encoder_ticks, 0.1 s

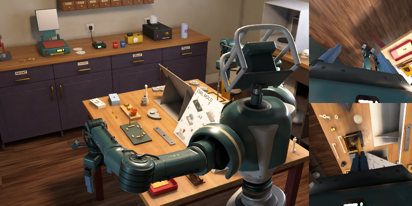R joints 113 63 -108 53 -83 103 12, 467 -567 308, -9 3 -100, 39 92 -1, 3. L joints -19 105 20 109 103 -85 38, 380 426 266, 0 0 -100, 26 -97 0, 110. Torso joints 503. Base. Camera -427 1039 1053, 60 -67 -44, -75 -66 -1
3328,2766,818,2655,1106,3220,2184,3,1828,3240,2276,3286,3223,1076,2484,110,503,0,0,2048

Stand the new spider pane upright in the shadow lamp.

3273,2785,818,2676,1112,3161,2186,3,1828,3239,2275,3285,3222,1075,2484,110,503,0,0,2048
